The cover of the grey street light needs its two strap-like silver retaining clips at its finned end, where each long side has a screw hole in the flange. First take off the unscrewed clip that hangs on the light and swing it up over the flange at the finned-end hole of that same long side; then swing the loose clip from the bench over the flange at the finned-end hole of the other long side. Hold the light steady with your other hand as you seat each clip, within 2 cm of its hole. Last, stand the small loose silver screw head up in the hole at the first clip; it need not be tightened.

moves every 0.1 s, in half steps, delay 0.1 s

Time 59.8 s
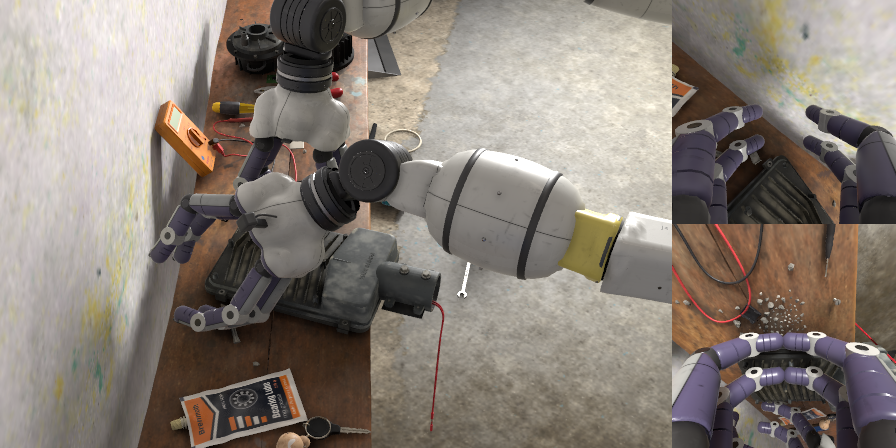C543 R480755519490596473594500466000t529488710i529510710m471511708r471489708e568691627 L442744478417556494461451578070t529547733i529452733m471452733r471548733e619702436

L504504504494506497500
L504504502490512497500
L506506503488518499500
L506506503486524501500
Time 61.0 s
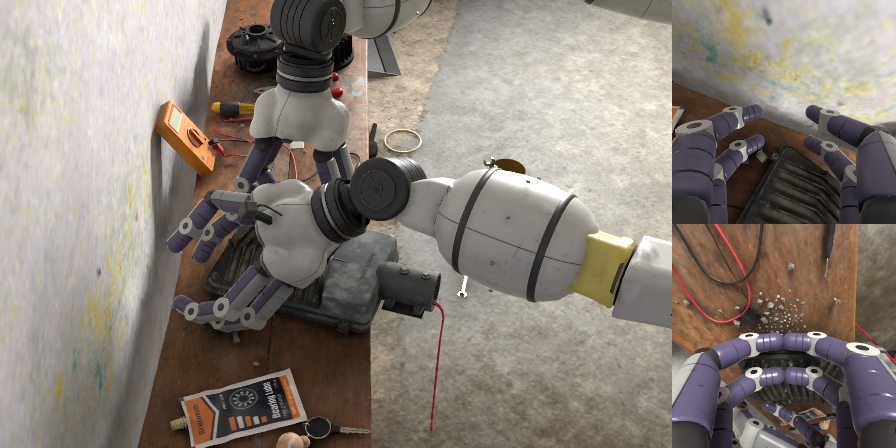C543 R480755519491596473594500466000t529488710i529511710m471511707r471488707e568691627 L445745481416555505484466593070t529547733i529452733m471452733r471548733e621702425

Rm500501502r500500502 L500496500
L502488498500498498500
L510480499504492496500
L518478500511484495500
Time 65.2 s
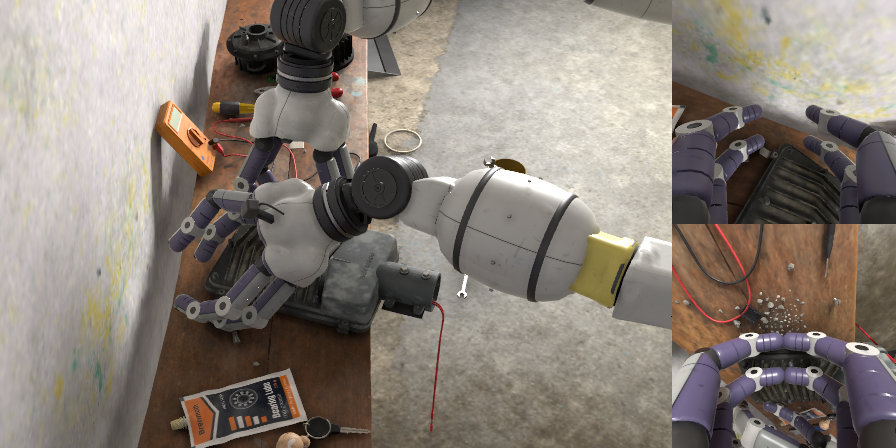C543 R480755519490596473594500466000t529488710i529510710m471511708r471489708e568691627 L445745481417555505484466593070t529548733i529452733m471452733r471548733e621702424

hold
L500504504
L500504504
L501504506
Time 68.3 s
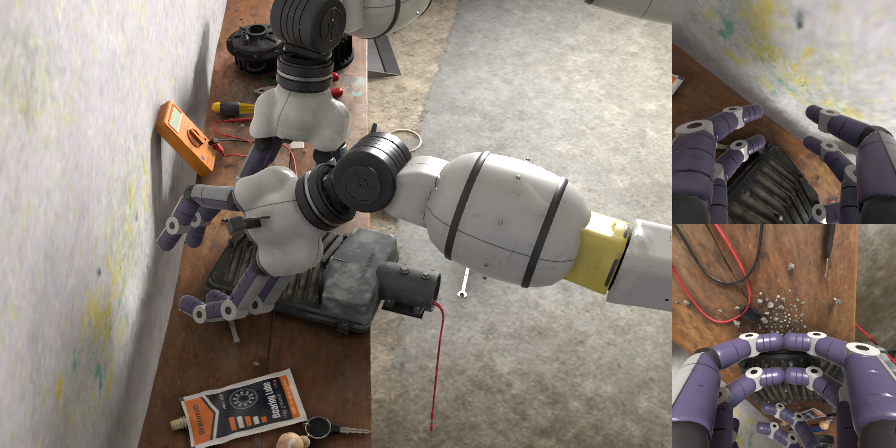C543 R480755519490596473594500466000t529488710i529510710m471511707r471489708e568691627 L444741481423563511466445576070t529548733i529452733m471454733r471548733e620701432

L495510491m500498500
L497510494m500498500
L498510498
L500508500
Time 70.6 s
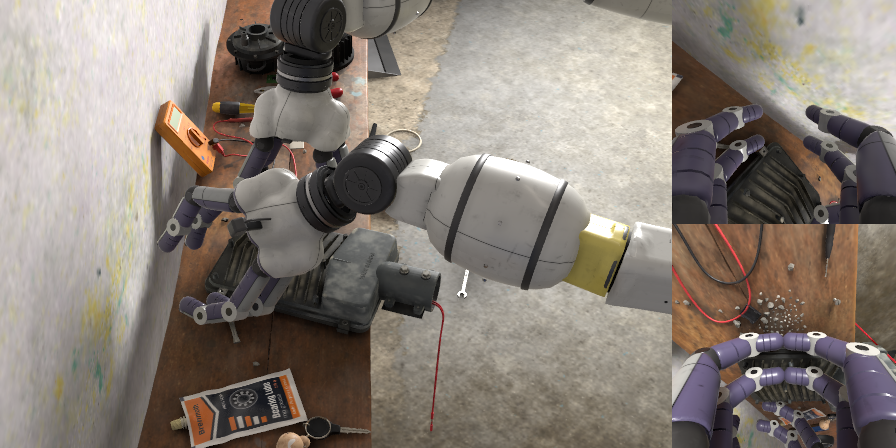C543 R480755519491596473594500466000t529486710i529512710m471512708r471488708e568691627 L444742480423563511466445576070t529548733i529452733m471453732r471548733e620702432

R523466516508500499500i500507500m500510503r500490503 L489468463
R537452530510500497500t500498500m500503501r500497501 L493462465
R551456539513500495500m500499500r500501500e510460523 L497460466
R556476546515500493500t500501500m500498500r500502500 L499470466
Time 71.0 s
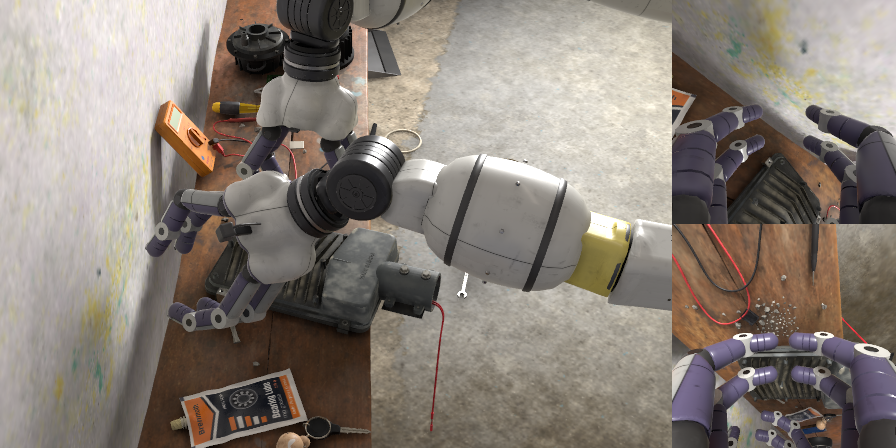C543 R484749523491597477594501466015t529480710i529520710m471524711r471476711e569687629 L442736473423562511466444576070t529548733i529452733m471453732r471548733e620699433

R564494548517498492500i500499500m500498500r500502500 L500476462
R564502548517498490500m500498500r500502500 L501470464
R560512546517500490500e508492525 L503470468
R554526543515500491500e506494525 L502478476
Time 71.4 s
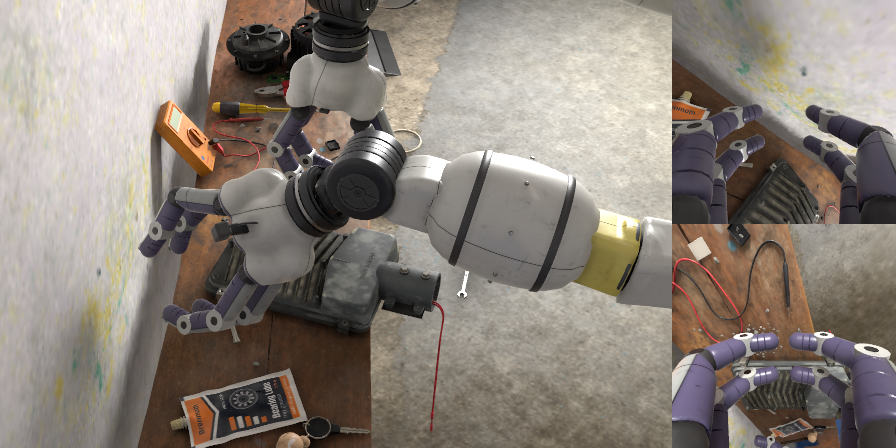C543 R497746532494599487594501466014t529480710i529520710m471522711r471478711e571683637 L442729466423562511466444576070t529548733i529452733m471453732r471548733e621696430

R539540532511500491500m500499500r500501500e502502516 L502490484
R522546518507500493500e497512506 L501498490
R509538507505498494500m500499500r500501500e496514498
R504522502m500499500r500501500e496512496
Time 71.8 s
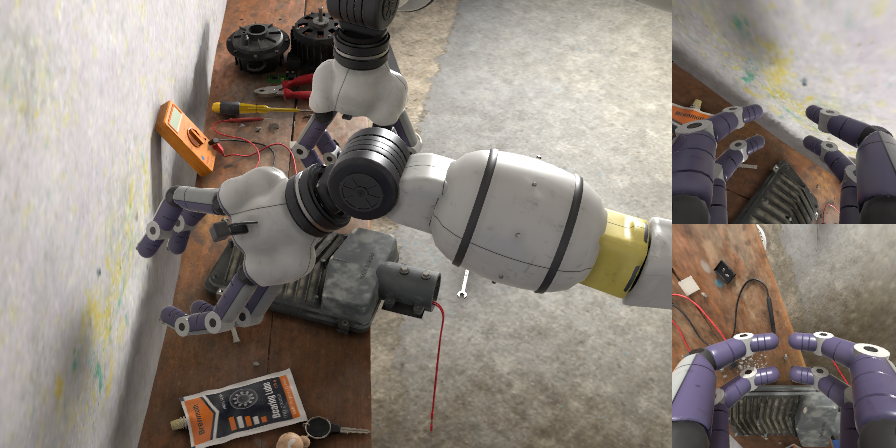C543 R506753540497600494594501466013t529481710i529519710m471520710r471480710e572683643 L443726462423563511466444576070t529548733i529452733m471453732r471548733e621694428

hold
R500506500
R500504500 L498504500
hold
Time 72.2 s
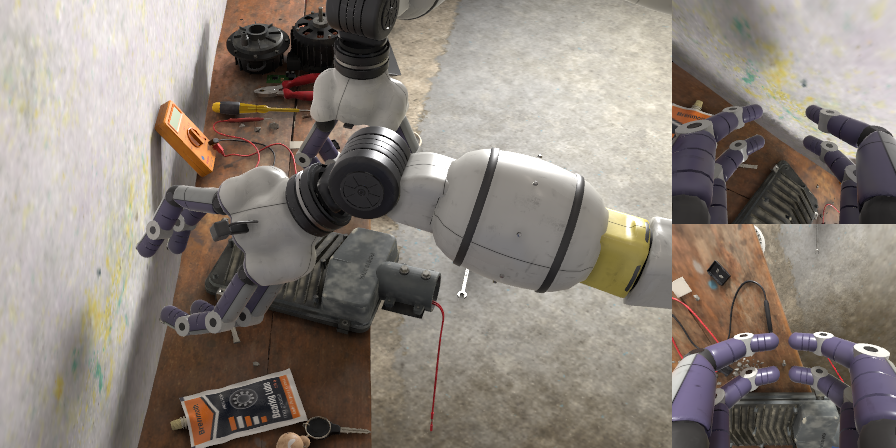C543 R506755540498600495594500466013t529481710i529519710m471520710r471480710e572684643 L443726462423563511466445576070t529548733i529452733m471453732r471548733e621694428

hold
hold
hold
R500502500
R500502500
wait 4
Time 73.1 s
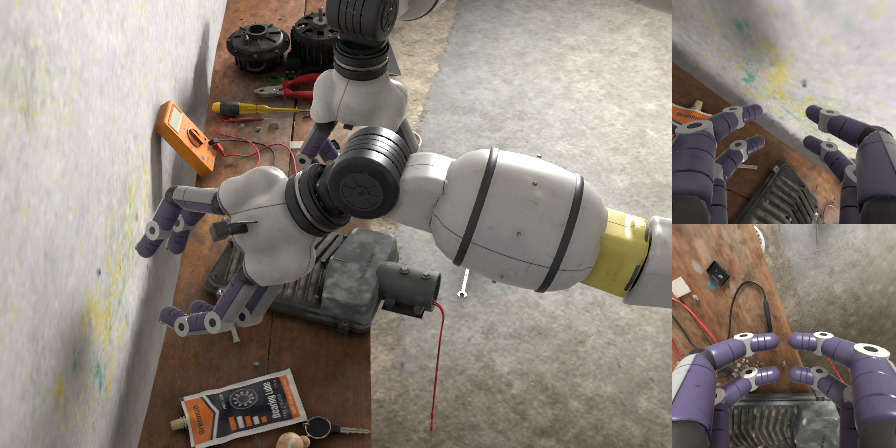C543 R506756540498600495594500466013t529481710i529519710m471520710r471480710e572684642 L443726462423563511466445576070t529548733i529452733m471453732r471548733e621694428

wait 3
R500504500
R500506502
R500510502
R500512502
R500512500
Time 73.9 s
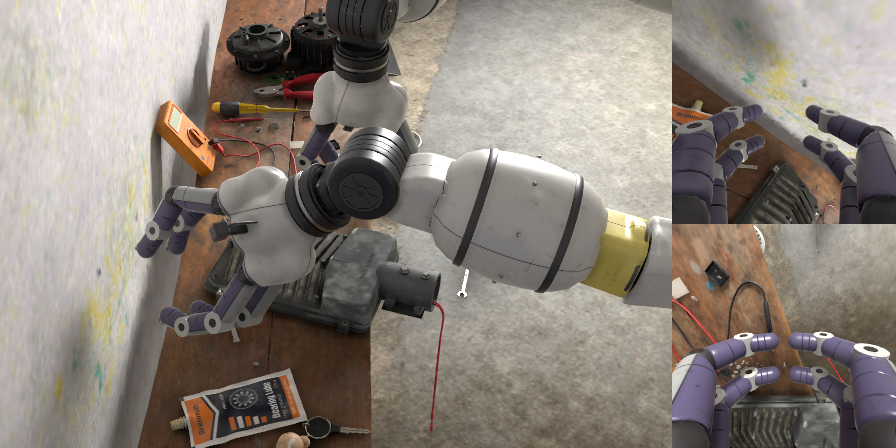C543 R506757540498600495594500466013t529481710i529519710m471520710r471480710e572685643 L443726462423563511466445576070t529548733i529452733m471453732r471548733e621694428

R500510500
R500508500
hold
hold
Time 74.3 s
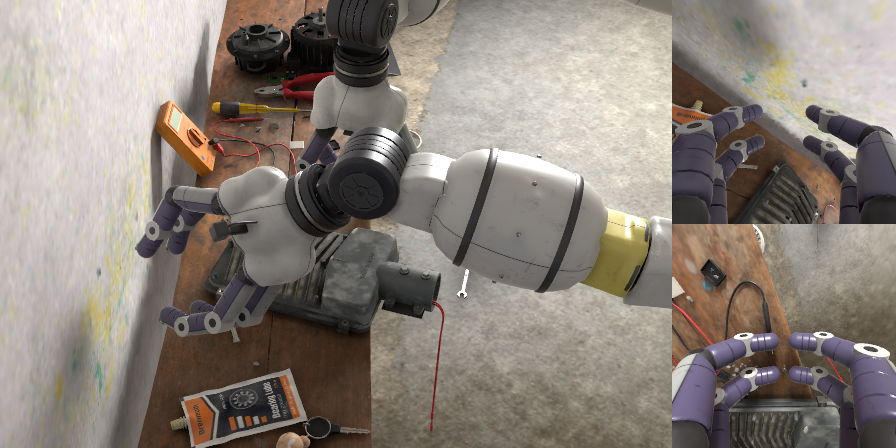C543 R506759540498600495594500466013t529481710i529519710m471520710r471480710e572686643 L443726462423563511466445576070t529548733i529452733m471453732r471548733e621694428

hold
Rt500500501
hold
hold
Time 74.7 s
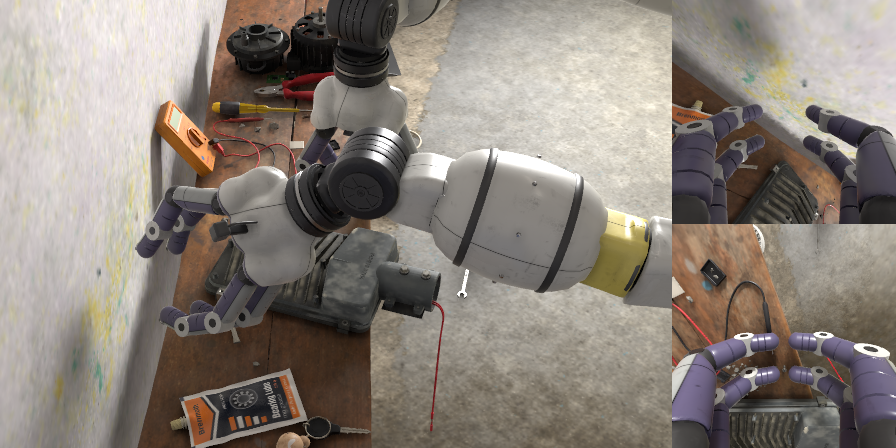C543 R506759540498600495594500466013t529481710i529519710m471520710r471480710e572686643 L443726462423563511466445576070t529548733i529452733m471453732r471548733e621694428

hold
hold
Rt500504500i500496500m500495500r500505500
hold
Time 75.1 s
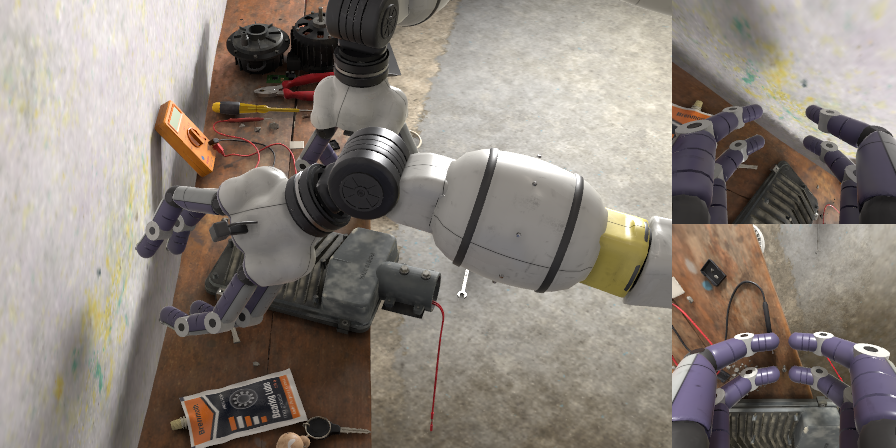C543 R506759540498600495594500466012t529481710i529519710m471519710r471480710e572686643 L443726462423563511466445576070t529548733i529452733m471453732r471548733e621694428

Rt500504500i500496500m500495500r500505500
Rt500503500i500496500m500495500r500505500
Rt500503500i500496500m500495500r500505500
Rt500503500i500496500m500495500r500505500
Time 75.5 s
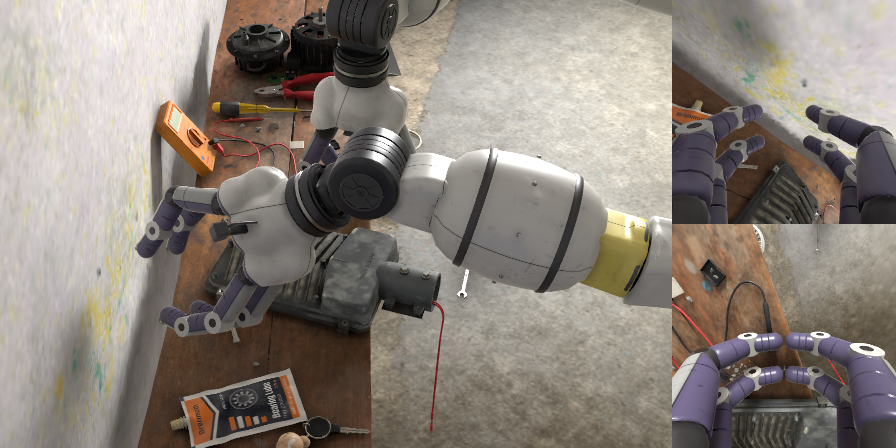C543 R506759540498600495594500466001t529487710i529514710m471513711r471487711e572686643 L443726462423563511466445576070t529548733i529452733m471453732r471548733e621694428

Rt500504500i500496500m500499500r500501500
Rt500499500i500499500m500498499r500502499
Rt500500499i500497498m500495497r500505497
Rt500499499i500499499m500497498r500503498
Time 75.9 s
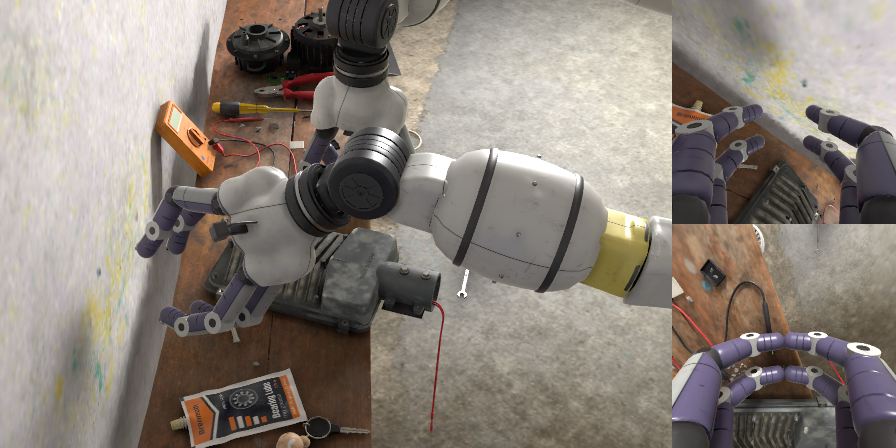C543 R506759540498600495594500466000t529488711i529512711m471512711r471488711e572686643 L443726462423563511466445576070t529548733i529452733m471453732r471548733e621694428

Rt500501499i500498498m500496497r500504497
Ri500500499m500497498r500503498
Ri500498498m500495497r500505497
Ri500499500m500497498r500503498
Ri500498500m500496498r500504498
Ri500499500m500497498r500503498
R500498500
hold
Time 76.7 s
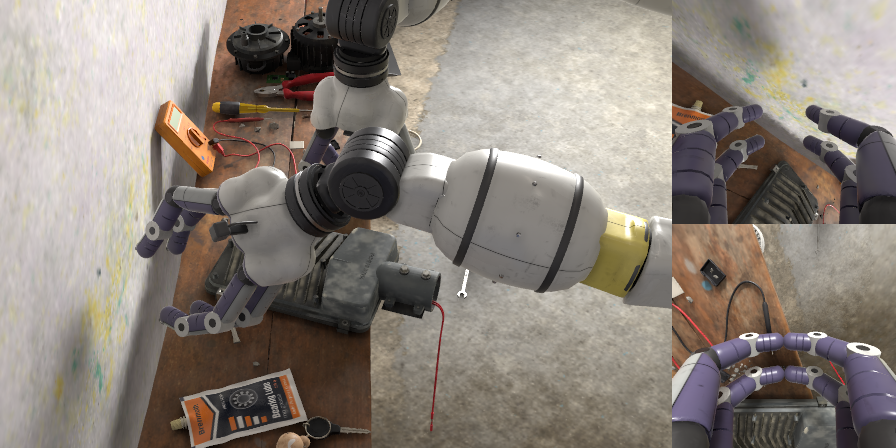C543 R506759540498600495594500466000t529488710i529511710m471512711r471488711e572686643 L443726462423563511466445576070t529548733i529452733m471453732r471548733e621694428

hold
hold
R500498500
R500494500
R500488500
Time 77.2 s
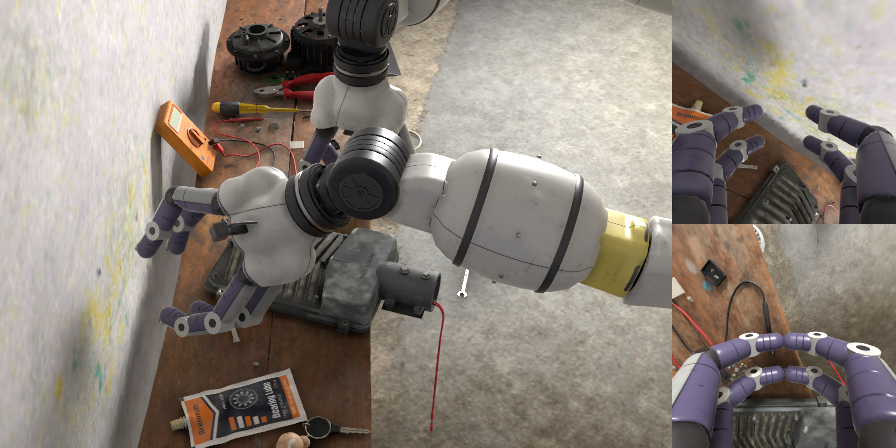C543 R506758540498600495594500466000t529488710i529511710m471512711r471488711e572686643 L443726462423563511466445576070t529548733i529452733m471453732r471548733e621694428

R500486500
R500486500
R500488500
R500492500
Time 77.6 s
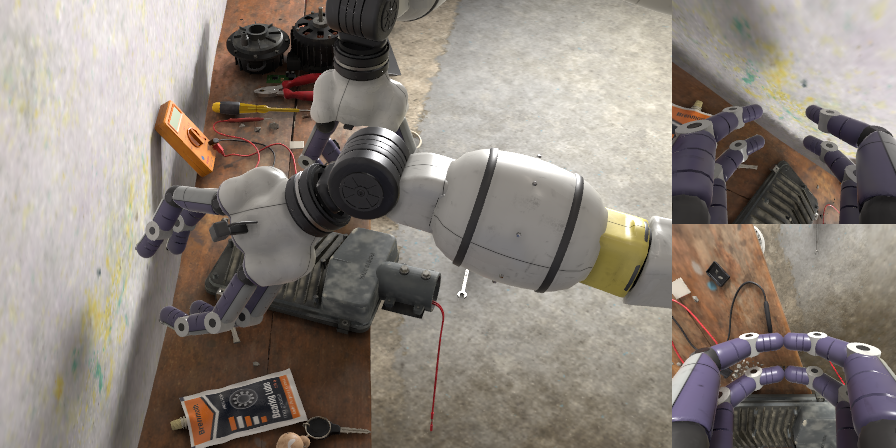C543 R506755540498600495594500467000t529488710i529511710m471512711r471488711e572685643 L443726462423563511466445576070t529548733i529452733m471453732r471548733e621694428

R500496500
hold
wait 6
R496486498
R490472497e500484484
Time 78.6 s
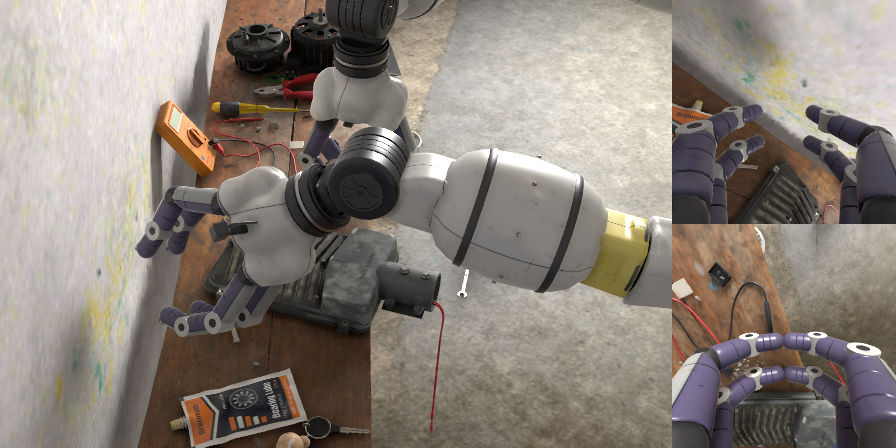C543 R506755540498600495594500466000t529488710i529511710m471512711r471488711e572685643 L443726462423563511466445576070t529548733i529452733m471453732r471548733e621694428

R469460491500502500500e499474466
R449460485
R433472482
R425486481
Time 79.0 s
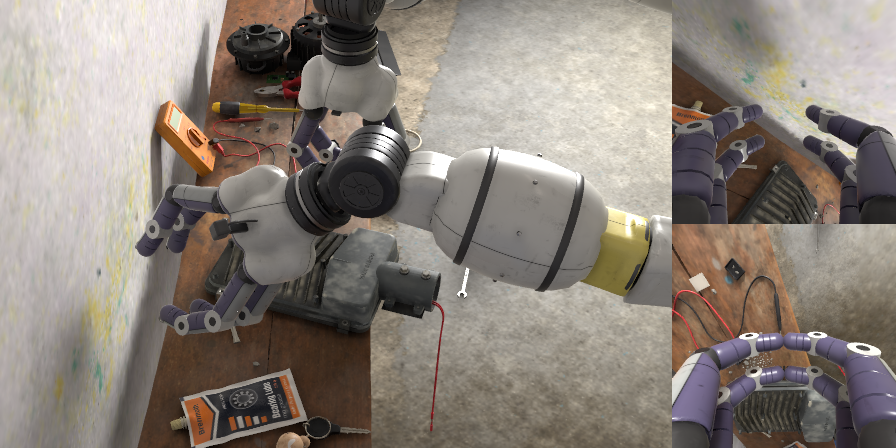C543 R500747539499600494594499466000t529488710i529511710m471512711r471488711e572681637 L443725462423563511466445576070t529548733i529452733m471453732r471548733e621694429

R423492481502500502500
R424496479e498498413
R422504478e501502408
R424510479e503506402
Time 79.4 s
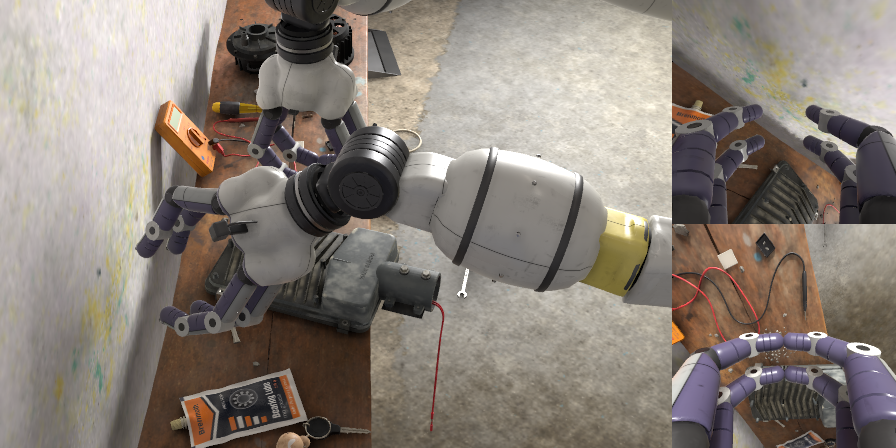C543 R483745534502600494594496466000t529488710i529511710m471512711r471488711e570682612 L443726462423563511466445576070t529548733i529452733m471453732r471548733e621694429

R437518484
R451520487
R469516491
R484514494
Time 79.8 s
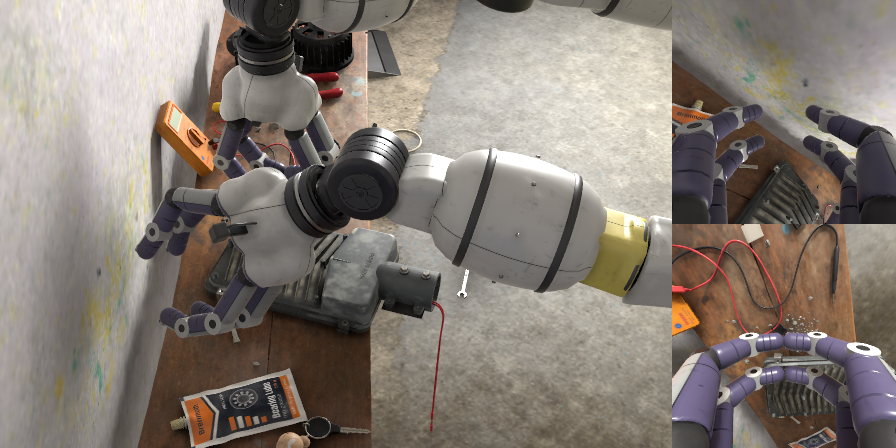C543 R473748532502600494594496466000t529488710i529511710m471512711r471488711e571685597 L443726462423563511466445576070t529548733i529452733m471453732r471548733e621694429

hold
hold
R498500500
hold
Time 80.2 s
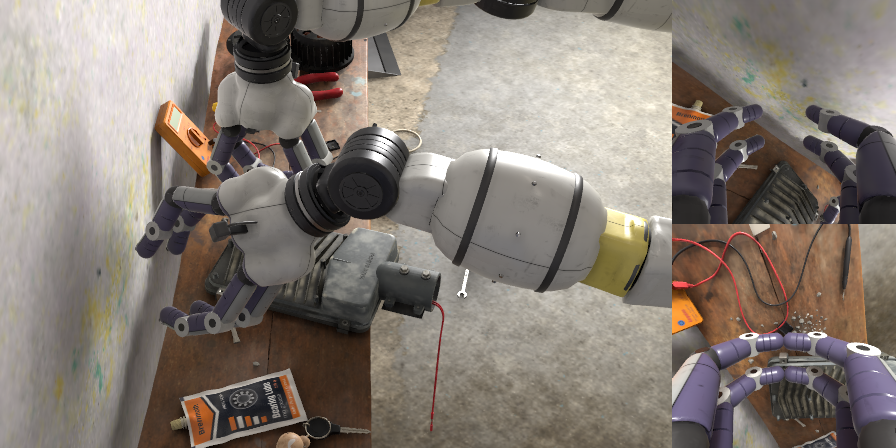C543 R471750531499600495594499466000t529488710i529511710m471512711r471488711e571686596 L443726462423563511466445576070t529548733i529452733m471453732r471548733e621694429

hold
R500502500
hold
R500500500
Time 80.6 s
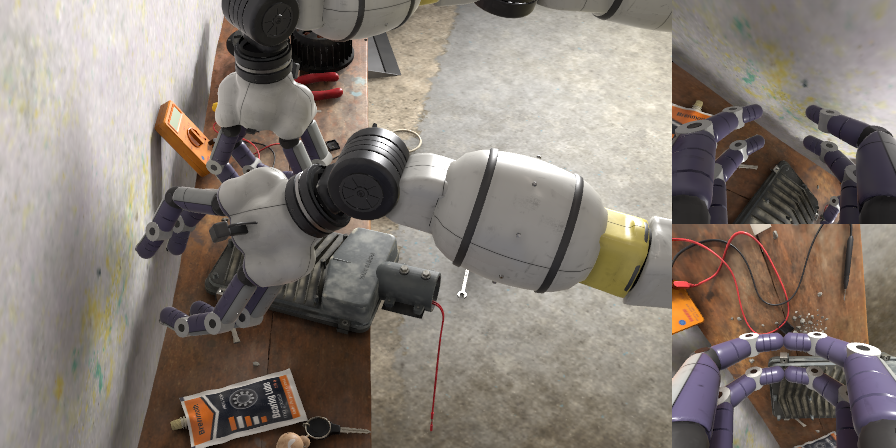C543 R470750531499600495594500466000t529488710i529511710m471512711r471488711e570686596 L443726462423563511466445576070t529548733i529452733m471453732r471548733e621694428

hold
hold
hold
hold
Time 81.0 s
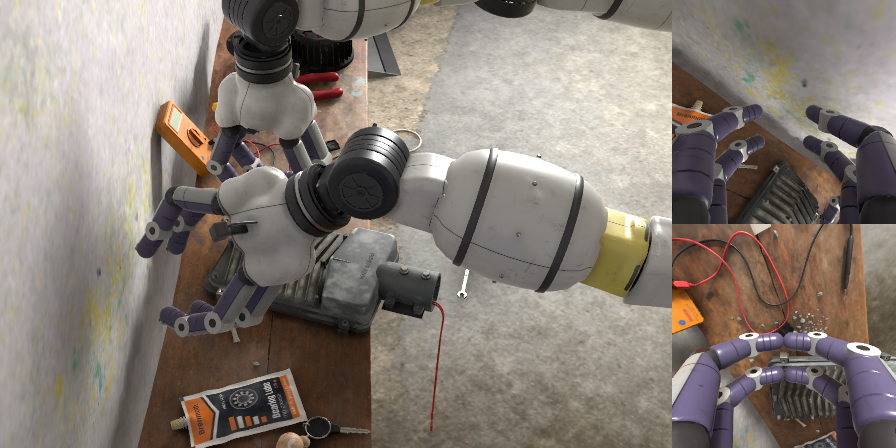C543 R470750531499600495594500466000t529488710i529511710m471512711r471488711e570686596 L443726462423563511466445576070t529548733i529452733m471453732r471548733e621694428

hold
hold
hold
hold
hold
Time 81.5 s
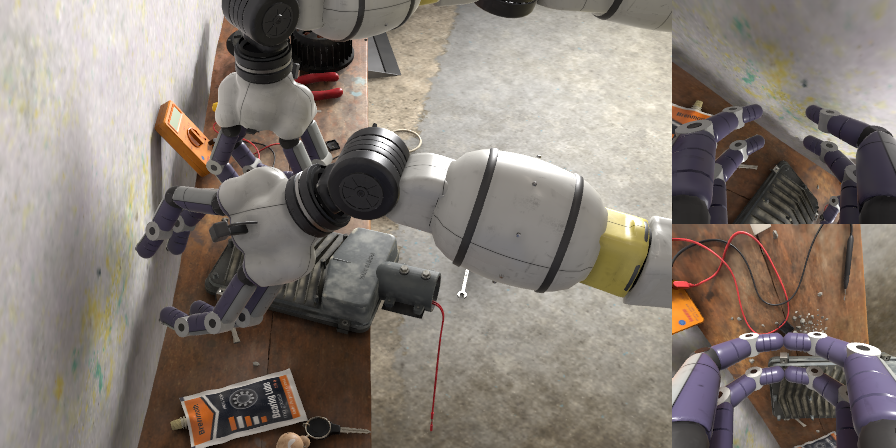C543 R470750531499600495594500466000t529488710i529511710m471512711r471488711e570686596 L443726462423563511466445576070t529548733i529452733m471453732r471548733e621694428

R500502500
R500504500
R502508502
R502510504
R500510504
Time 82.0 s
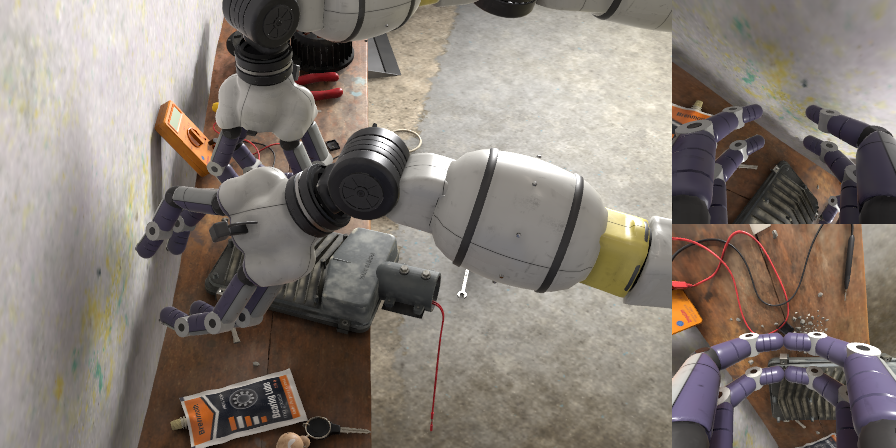C543 R471751531499600495594500466000t529488710i529511710m471512711r471488711e570686597 L443726462423563511466445576070t529548733i529452733m471453732r471548733e621694428

R500508500
hold
R500502500
hold
